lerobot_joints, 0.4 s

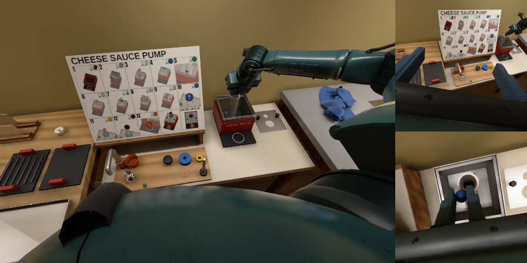R joints 74 66 -91 95 -120 58 54, 537 -405 192, 42 -12 -90, -26 -96 1, 18. L joints 14 52 58 142 -71 98 7, 292 295 532, 72 -56 -40, -63 -78 -6, 110. Torso joints 482. Base. Head -25 52. Camera 97 -32 643, 56 -26 -79, -42 -91 0
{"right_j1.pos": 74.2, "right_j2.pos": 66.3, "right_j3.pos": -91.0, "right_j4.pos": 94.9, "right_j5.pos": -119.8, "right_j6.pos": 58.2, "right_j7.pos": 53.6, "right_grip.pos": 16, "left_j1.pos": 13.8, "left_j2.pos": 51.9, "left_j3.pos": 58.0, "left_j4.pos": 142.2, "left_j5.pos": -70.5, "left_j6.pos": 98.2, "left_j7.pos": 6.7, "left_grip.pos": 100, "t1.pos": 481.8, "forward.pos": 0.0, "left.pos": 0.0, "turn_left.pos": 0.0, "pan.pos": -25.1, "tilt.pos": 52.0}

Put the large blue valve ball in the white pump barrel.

{"right_j1.pos": 72.5, "right_j2.pos": 64.1, "right_j3.pos": -90.9, "right_j4.pos": 88.1, "right_j5.pos": -119.0, "right_j6.pos": 54.9, "right_j7.pos": 50.8, "right_grip.pos": 7, "left_j1.pos": 13.8, "left_j2.pos": 51.9, "left_j3.pos": 58.0, "left_j4.pos": 142.2, "left_j5.pos": -70.5, "left_j6.pos": 98.2, "left_j7.pos": 6.7, "left_grip.pos": 100, "t1.pos": 481.9, "forward.pos": 0.0, "left.pos": 0.0, "turn_left.pos": 0.0, "pan.pos": -25.0, "tilt.pos": 52.0}
